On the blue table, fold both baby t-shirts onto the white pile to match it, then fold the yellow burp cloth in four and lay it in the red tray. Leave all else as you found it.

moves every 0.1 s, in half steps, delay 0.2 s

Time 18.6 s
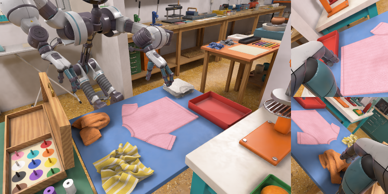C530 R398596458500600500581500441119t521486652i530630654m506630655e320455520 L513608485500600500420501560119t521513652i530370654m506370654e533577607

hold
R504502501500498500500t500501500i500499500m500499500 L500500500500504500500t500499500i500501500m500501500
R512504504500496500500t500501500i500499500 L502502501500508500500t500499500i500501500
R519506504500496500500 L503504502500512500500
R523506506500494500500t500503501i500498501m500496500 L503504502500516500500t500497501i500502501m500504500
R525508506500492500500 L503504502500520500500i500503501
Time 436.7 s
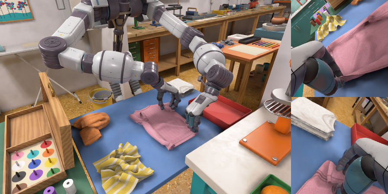C530 R526638461495600498593505536033t521531653i530585655m506585655e395554456 L552635414504600494581500558000t522447651i525428655m506435653e569565540

hold
hold
R502502501t500503500i500498500m500499500
Rt501509498i500493498m500497499
R503504502t502522494i500485496m500493498
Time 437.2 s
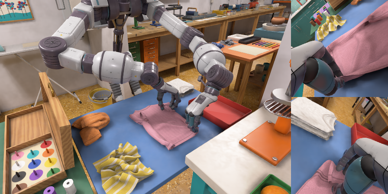C530 R526638461496600498593505536033t521531653i530585655m506585654e395555456 L552635414504600494581500558000t522447651i525428655m506435653e569565540

R505504503t503532489i500479493m501489496
R506502502t503528490i500482494m501490497
R506500502i499488496m500492498
R506502502t502516493i499487495m500495499
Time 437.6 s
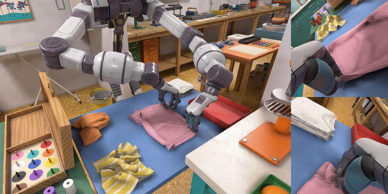C530 R527639462495600498593505536001t523552648i530571651m506576651e396555456 L552635414504600494581500558000t522447651i525428655m506435653e569566540

Rt503515494i499485496m500496500
R504504501t503517494i500484495m500496500
R504504501t503516494m500496500
R505504503t503518493i499483494m500495499
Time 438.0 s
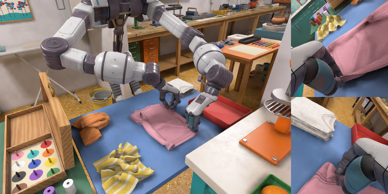C530 R528639462495600498593505536000t522555648i530571652m506570651e397555456 L552635414504600494581500558000t522447651i525428655m506435653e569565540

R503504502t503516494i499484494
R504504501t504520491i499481493m500494498
R504504501t504520491
R506504502t504522490i500480492m500493498
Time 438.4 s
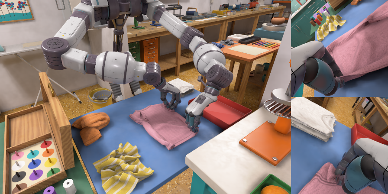C530 R529639463496600498593505536000t521555649i529570653m506568652e398556456 L552635414504600494581500558000t522447651i525428655m506435653e569565540

R506504502t505523489i500479491
Rt505524489m501493497
Rm501492496
R500504500
